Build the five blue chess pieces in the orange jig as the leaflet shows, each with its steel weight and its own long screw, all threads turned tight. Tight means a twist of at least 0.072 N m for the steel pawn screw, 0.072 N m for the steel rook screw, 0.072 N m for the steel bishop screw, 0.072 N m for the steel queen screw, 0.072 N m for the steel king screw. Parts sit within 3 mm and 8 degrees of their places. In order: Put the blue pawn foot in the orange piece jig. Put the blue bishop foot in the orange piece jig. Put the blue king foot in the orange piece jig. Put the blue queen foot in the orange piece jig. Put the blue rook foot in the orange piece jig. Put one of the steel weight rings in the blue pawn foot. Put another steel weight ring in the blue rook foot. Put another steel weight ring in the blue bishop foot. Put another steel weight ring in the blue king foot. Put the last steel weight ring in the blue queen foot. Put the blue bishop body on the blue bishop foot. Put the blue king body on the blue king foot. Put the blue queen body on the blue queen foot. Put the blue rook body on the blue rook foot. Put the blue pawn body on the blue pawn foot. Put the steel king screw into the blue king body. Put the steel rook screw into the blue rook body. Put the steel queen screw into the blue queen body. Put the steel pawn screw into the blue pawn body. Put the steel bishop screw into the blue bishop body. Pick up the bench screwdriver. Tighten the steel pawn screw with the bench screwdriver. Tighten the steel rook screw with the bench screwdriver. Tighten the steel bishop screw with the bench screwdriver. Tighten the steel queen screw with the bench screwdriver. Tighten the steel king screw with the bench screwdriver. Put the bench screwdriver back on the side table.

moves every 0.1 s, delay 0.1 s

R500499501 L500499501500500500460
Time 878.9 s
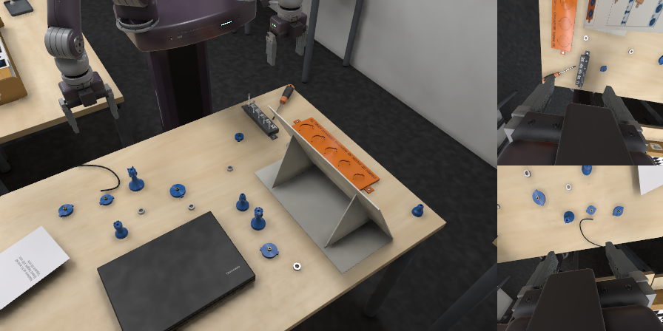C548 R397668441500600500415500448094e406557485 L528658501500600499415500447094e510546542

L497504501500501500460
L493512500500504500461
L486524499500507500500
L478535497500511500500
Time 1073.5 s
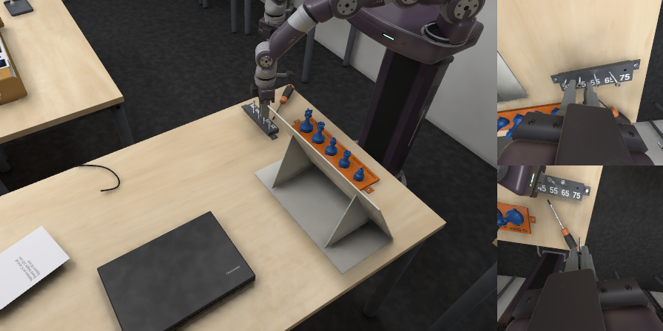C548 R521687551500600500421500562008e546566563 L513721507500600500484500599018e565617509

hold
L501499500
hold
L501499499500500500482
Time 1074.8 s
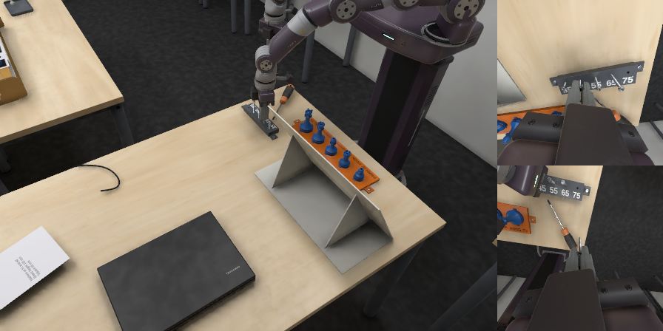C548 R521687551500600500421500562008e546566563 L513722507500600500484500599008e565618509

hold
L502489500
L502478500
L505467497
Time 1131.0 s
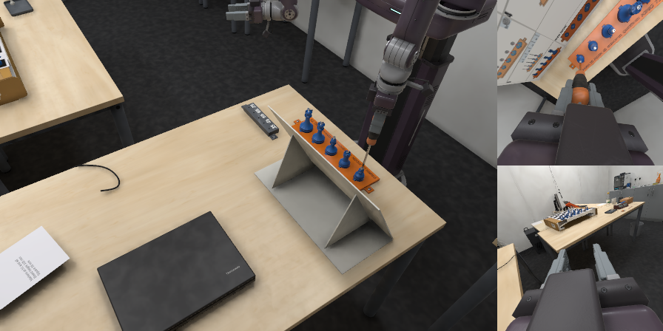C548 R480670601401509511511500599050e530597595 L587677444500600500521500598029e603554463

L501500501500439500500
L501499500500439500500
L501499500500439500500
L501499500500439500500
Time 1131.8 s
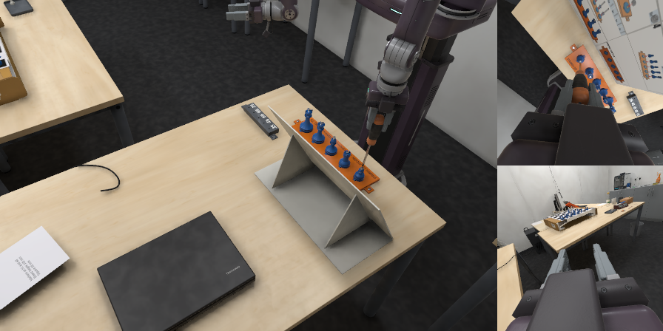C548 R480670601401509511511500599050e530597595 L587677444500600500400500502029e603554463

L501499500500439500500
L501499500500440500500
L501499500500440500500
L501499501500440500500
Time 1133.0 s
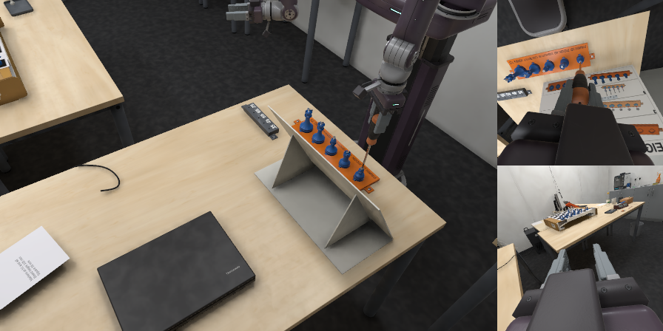C548 R480670601401509511511500599050e530597595 L587677444500600500517500401029e603554463

L500501500
hold
hold
hold
L501503501
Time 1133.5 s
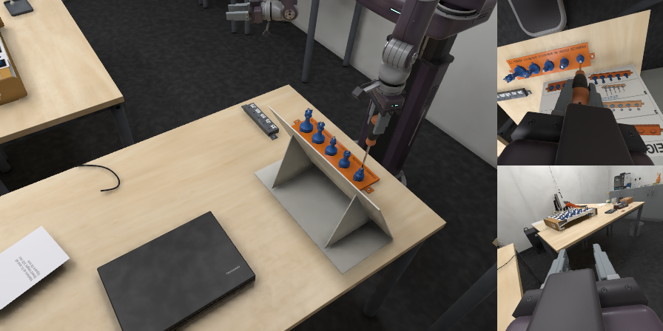C548 R480670601401509511511500599050e530597595 L587678444500600500516500401029e603554463

L501506501500504500500
L501505500500525500500
L502502499500548500500
L502502499500560500500
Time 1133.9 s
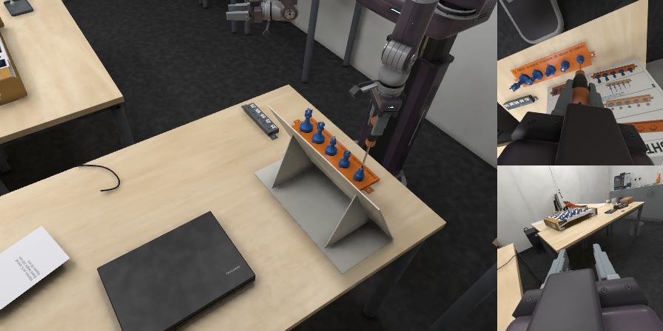C548 R480670601401509511511500599050e530597595 L587679444500600500483500402029e602556463

L502502499500562500500
L502502499501562500500
L502502500501563500500
L502502500500563501500
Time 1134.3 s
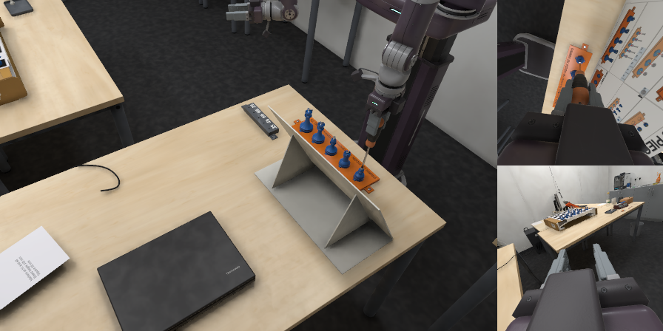C548 R480670601401509511511500599050e530597595 L587679444500600500412500452029e602556462

L502502501500562501500
L502502500500563500500
L501502500500563500500
L502502500500563500500
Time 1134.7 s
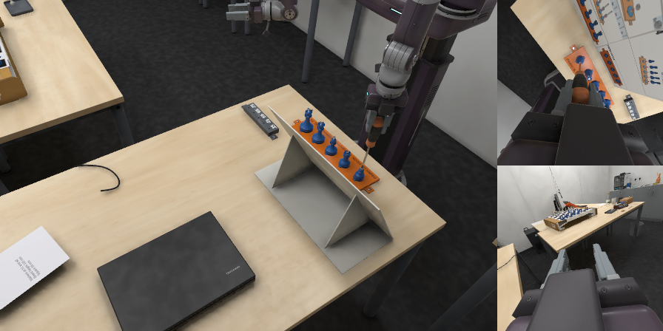C548 R480670601401509511511500599050e530597595 L587679444499600500408499539029e603556462

L502502500500562500500
L502502501500562499500
L502502501500562499500
L502502500500563500500
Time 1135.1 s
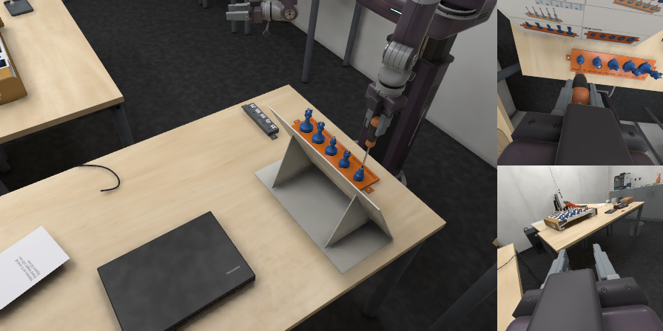C548 R480670601401509511511500599050e530597595 L587679444500600500473500596029e602556462

L502502500501563500500
L502502500500562500500
L502502500500562500500
L502502500500563500500
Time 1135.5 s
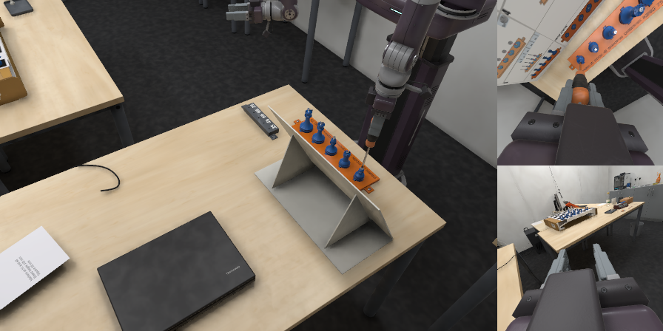C548 R480670601401509511511500599050e530597595 L587679444500600501558500581029e603556462

L502502500500563500500
L502502500500562500500
L502501500500558500500
L502497500
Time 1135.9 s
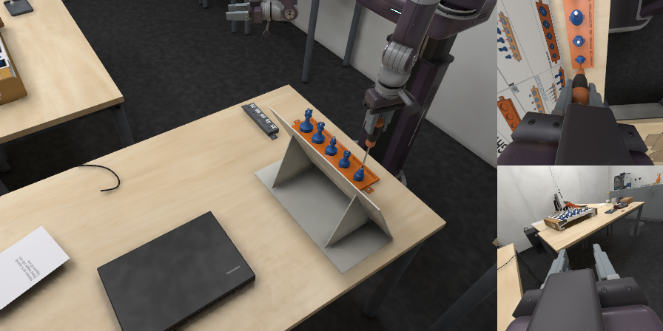C548 R480670601401509511511500599050e530597595 L587679444500600501600500508029e602556462

L502493500499501500500
L502493500499470500500
L501496501500450500500
L501499501500442500500
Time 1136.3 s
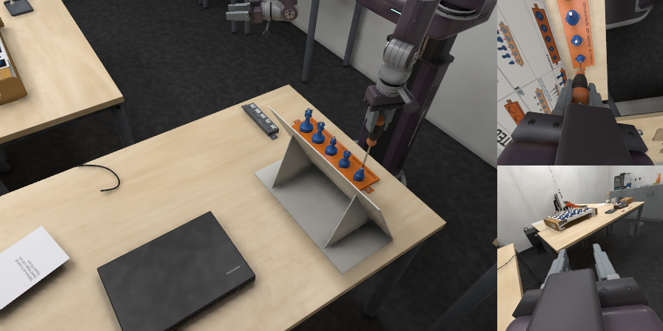C548 R480670601401509511511500599050e530597595 L587677444500600500593500537029e603554463

L501499500500439500500
L501499500500439499500
L501499500500439499500
L501499501499440500500
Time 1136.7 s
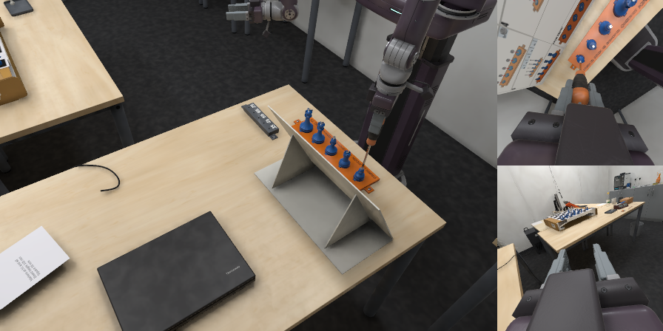C548 R480670601401509511511500599050e530597595 L587677444500600500531500595029e603554463

L501499501499439500500
L501499500500440500500e498499498
L501499500500440500500
L501500500500439500500
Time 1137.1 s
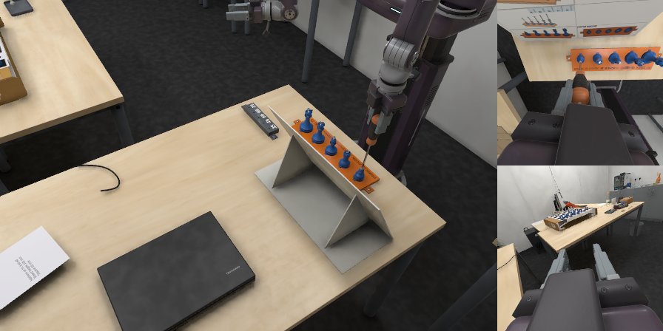C548 R480670601401509511511500599050e530597595 L587677444500600500446500584029e603554463

L501500501500439500500
L501499501500440500500
L501499501500439500500
L501499500499440500500
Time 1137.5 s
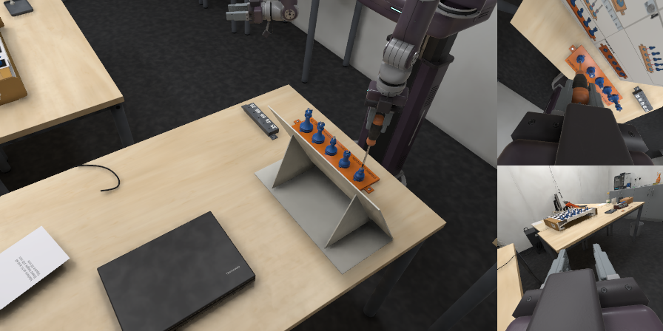C548 R480670601401509511511500599050e530597595 L587678444500600500401500512029e603554463

L501499500499440500500
L501499500500440500500
L501499500500440500500
L501499500499440500500
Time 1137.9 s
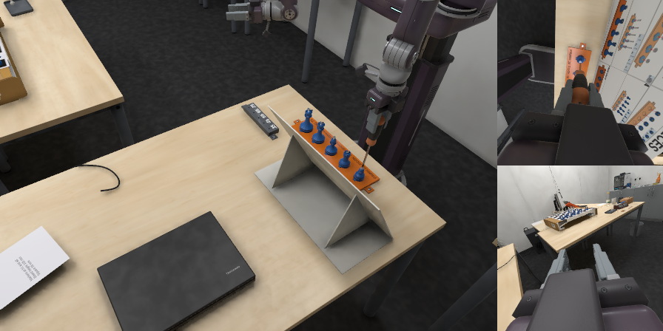C548 R480670601401509511511500599050e530597595 L587678444500600500427500432029e603554463

L500499501499439500500
L500499501499439500500
L501499500500443500500
L501499500500464500500
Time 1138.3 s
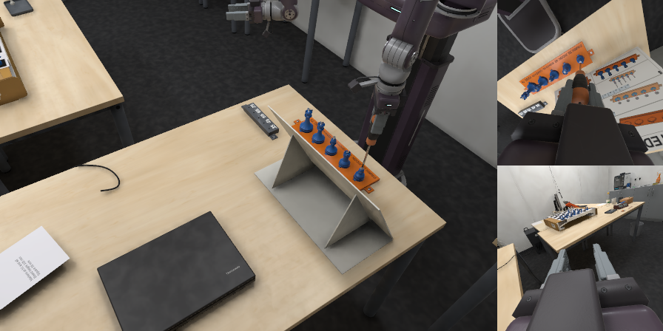C548 R480670601401509511511500599050e530597595 L587678444500600500505500400029e603554463

hold
hold
hold
L501503501500500500500
L500507501500504500500
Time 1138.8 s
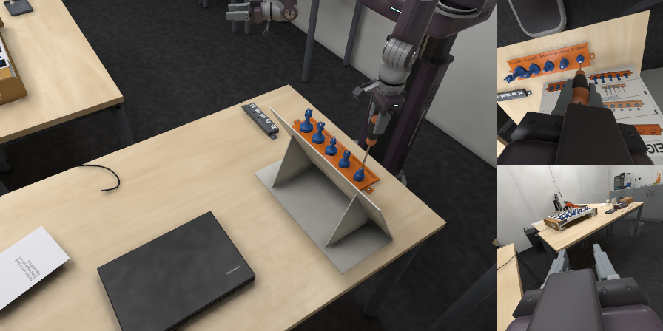C548 R480670601401509511511500599050e530597595 L587678444500600500516500401029e602555463

L500505500500525501500
L501502500500547501500
L502501500500560500500
L502501500500563500500
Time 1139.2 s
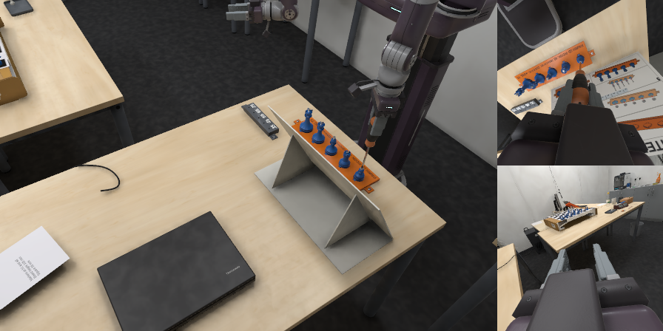C548 R480670601401509511511500599050e530597595 L587679444500600500472500404029e602556463

L502501500501562500500
L502501499501562500500
L502501500500562500500
L502501500500562501500
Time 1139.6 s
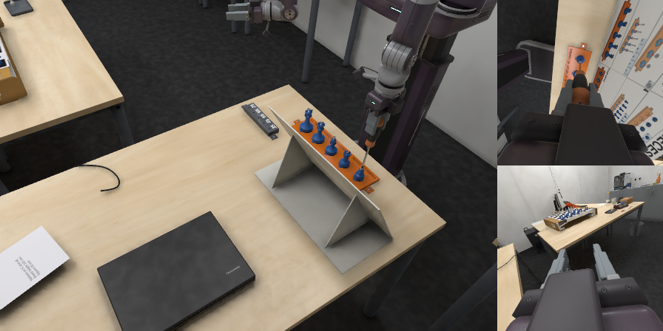C548 R480670601401509511511500599050e530597595 L587679444500600500407500462029e602556462

L502501500500563501500
L501501500500563500500
L501501500500562500500
L501501500500562500500
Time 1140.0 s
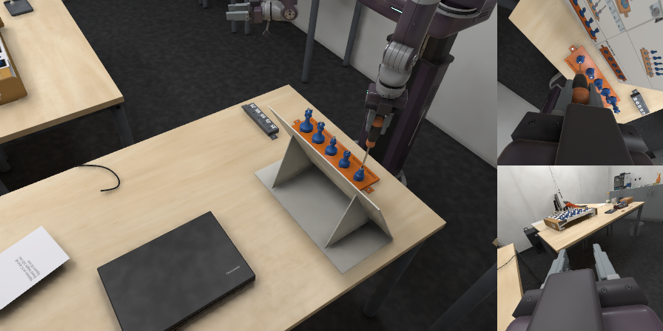C548 R480670601401509511511500599050e530597595 L587679444500600500413500549029e602556462

L501501500500563500500
L501501500500562500500
L501501500500562500500
L501501500500562500500
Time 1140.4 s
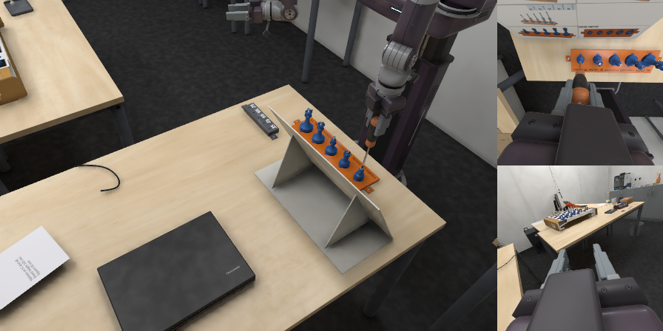C548 R480670601401509511511500599050e530597595 L587679444500600500484500599029e602556462

L502501500500562500500
L502501500501562500500
L502501500501563500500
L502501500500562501500
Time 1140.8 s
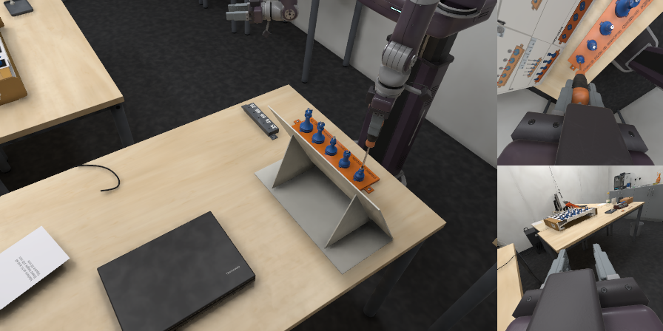C548 R480670601401509511511500599050e530597595 L587679444500600501567499574029e602556462

L502501501500562501500
L501500500500558500500
L501496500
L501492500500501500500
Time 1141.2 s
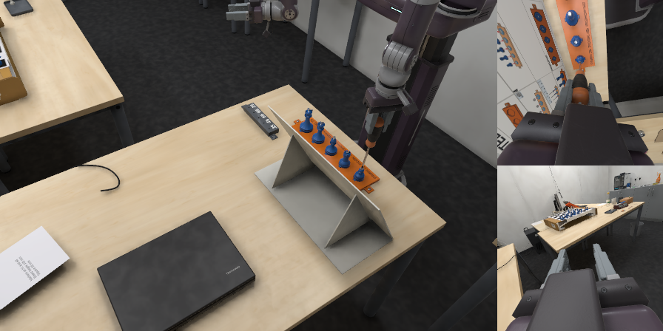C548 R480670601401509511511500599050e530597595 L587679444500600500600500500029e602555462

L501492500500470500500
L501496501500450500500
L501499501500441500500
L501500500500439500500
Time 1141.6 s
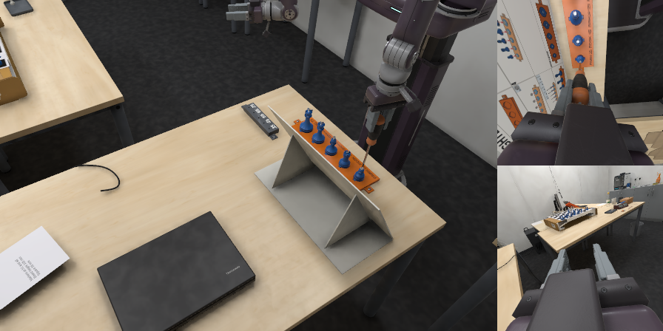C548 R480670601401509511511500599050e530597595 L587677444500600500589500546029e603554463

L501499500499439500500
L501499500499439500500
L501499501500439500500
L501499501500440500500
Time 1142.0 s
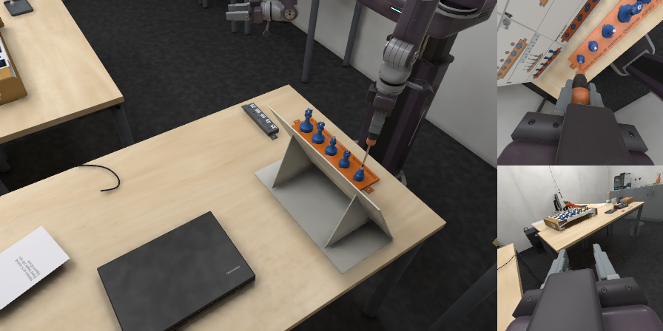C548 R480670601401509511511500599050e530597595 L587677444500600500520500598029e603554463

L501499500500440500500
L501499500500439500500
L501499500500440500500
L501499501500440500500
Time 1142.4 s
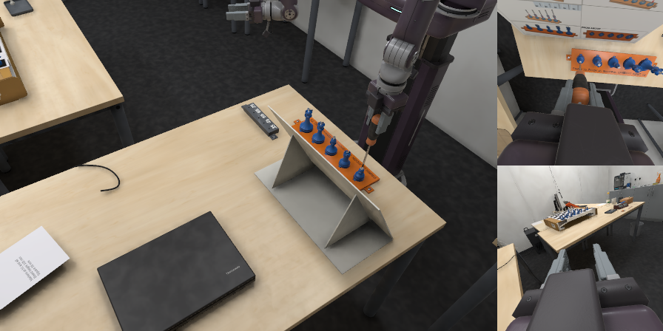C548 R480670601401509511511500599050e530597595 L587677444500600500437500578029e603554463

L501499501500440500500
L501499501500439500500
L501499500500439500500
L501499500500440500500
